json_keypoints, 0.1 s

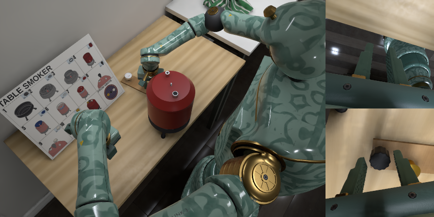R 525 -121 853, 0 0 -100, 94 33 0, 44. L 424 311 1073, -1 1 -100, -12 -99 -1, 22. Base. Camera 150 464 1812, 24 -45 -86, -88 -48 1
{"right": {"points": [524.9, -121.4, 972.6, 495.0, -131.9, 852.5, 555.8, -110.7, 852.7]}, "left": {"points": [425.0, 310.2, 1193.4, 421.4, 290.6, 1073.2, 426.3, 332.4, 1073.6]}, "base": [0.0, 0.0, 0.000]}

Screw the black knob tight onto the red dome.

{"right": {"points": [524.5, -120.6, 964.1, 494.9, -131.0, 843.9, 555.7, -109.7, 844.3]}}
